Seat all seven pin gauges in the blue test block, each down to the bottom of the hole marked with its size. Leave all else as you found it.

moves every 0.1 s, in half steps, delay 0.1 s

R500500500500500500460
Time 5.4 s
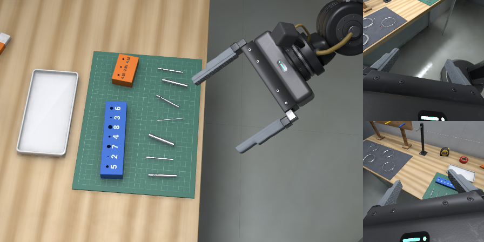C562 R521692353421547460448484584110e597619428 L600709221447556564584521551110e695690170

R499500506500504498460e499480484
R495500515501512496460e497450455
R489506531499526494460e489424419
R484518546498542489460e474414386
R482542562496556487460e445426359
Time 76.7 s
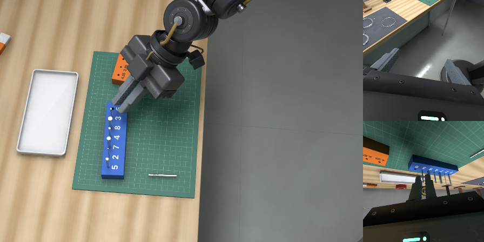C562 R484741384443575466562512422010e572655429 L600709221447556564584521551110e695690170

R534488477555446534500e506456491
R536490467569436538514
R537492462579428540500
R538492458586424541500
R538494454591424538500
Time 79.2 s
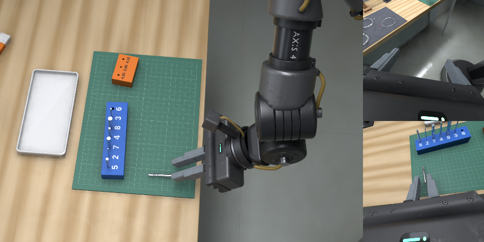C562 R508748355426567501502500600017e548648392 L600709221447556564584521551110e695690170

R488524502
R492518501
R496510501
R498506500
hold
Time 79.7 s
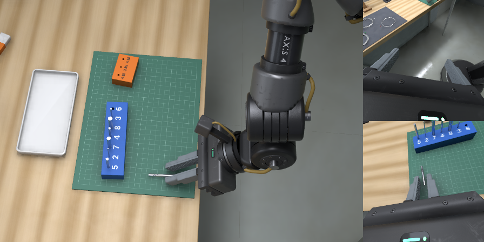C562 R506752356426567501502500600017e547652394 L600709221447556564584521551110e695690170

R500502500500500500493
hold
hold
R500502500500500500497
hold
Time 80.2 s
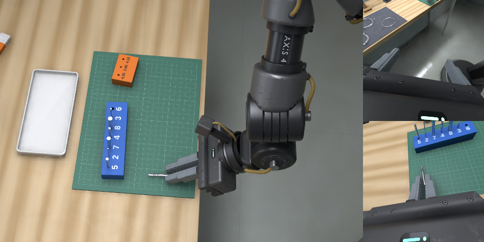C562 R506752356425567501502500600006e547652393 L601709221447556564584521551110e695690170

R500502500500500500497
hold
hold
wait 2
R500494500498502500500
R497482504494504499500
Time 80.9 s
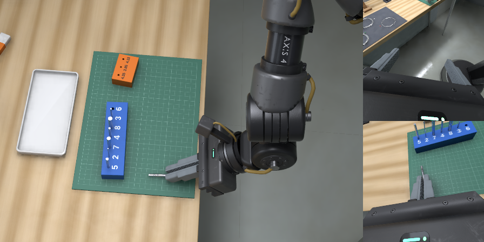C562 R506752356425566501502500600005e547652393 L601709221447556564584521551110e695690170

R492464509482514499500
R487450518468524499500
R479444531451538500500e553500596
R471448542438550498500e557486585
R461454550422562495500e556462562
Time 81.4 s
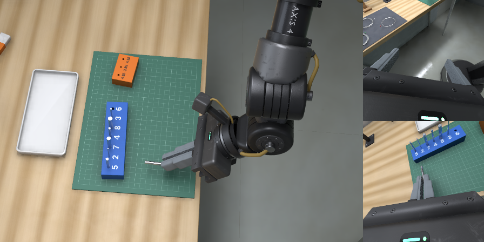C562 R503742360426567499522526594005e557650411 L601708221447556564584521551110e695690170

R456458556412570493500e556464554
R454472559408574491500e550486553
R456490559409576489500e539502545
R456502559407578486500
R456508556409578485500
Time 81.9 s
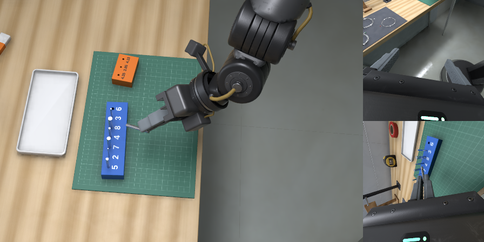C562 R492736374428569491566571524005e568646423 L601708221447556564584521551110e695690170

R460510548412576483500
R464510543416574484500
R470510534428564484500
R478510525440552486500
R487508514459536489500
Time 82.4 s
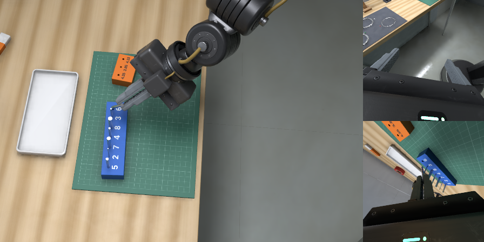C562 R483738385431570484561546436005e571652428 L601709221447556564584521551110e695690170

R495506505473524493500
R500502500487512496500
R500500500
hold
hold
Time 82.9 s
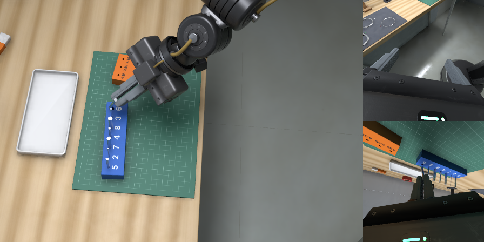C562 R482739386432571482552531420005e571654428 L600709221447556564584521551110e695690170

R500500498505502497500
R500500500508504491500
R502500500508506487500
R502500500508504487500
R502504500
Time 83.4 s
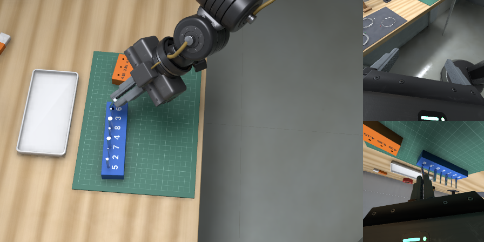C562 R482739386436576487552531420005e570656427 L600709221447556564584521551110e695690170

R502506500503502496500
R500504500
R500502500
R500502498
hold
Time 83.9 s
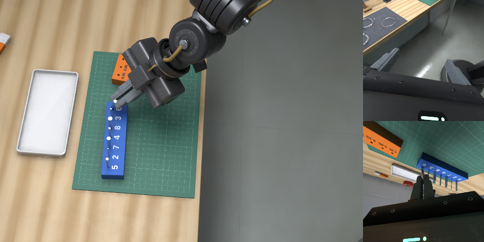C562 R482740386438577489552531420005e569657427 L600709221447556564584521551110e695690170

R503502496
R502500498496500499500
R500500502489500494500
R497498504480498487500
R495498507476498484500
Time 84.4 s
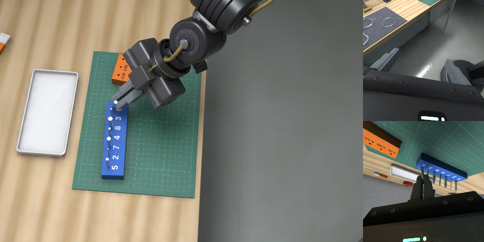C562 R482741386440578486553526419005e570657428 L600709221447556564584521551110e695690170

R495500507476500484500
R494500509476502484500
R497500508476500486500
R497500506485500491500
R498502502
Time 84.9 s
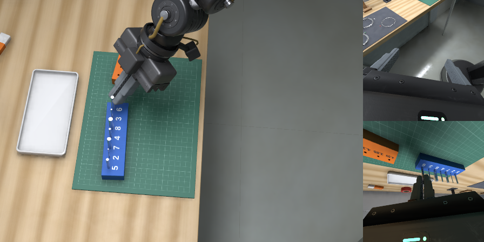C562 R481741388451581469555501417005e570658428 L600709221447556564584521551110e695690170

hold
R500500500
hold
hold
R500502500
R500504502
